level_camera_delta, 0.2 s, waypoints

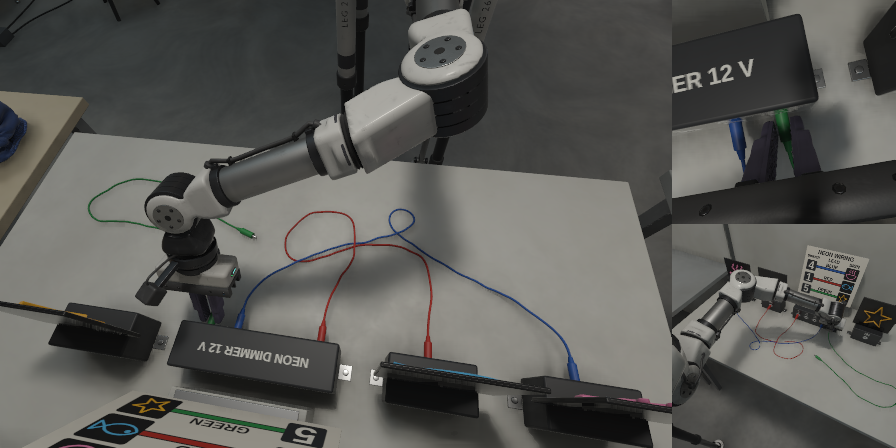R -243 576 130, -7 89 -46, -99 0 14, 15. Base. Camera 626, -5 89 46, 100 5 0

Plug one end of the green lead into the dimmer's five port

R500500501501499500515 B500500500
